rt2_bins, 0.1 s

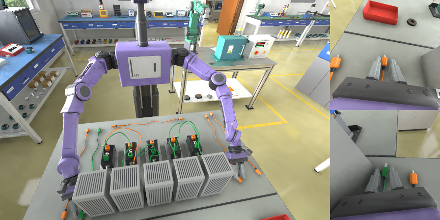R 765 -352 23, 73 18 -66, 24 -97 0, 27. L 739 421 23, 75 -1 -66, -2 -100 0, 27. Base. Camera 1016 -43 787, -73 15 -66, 18 98 2

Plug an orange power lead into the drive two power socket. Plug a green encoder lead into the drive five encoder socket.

0 128 128 128 128 128 128 183 128 128 128 128 128 128 183 128 128 128
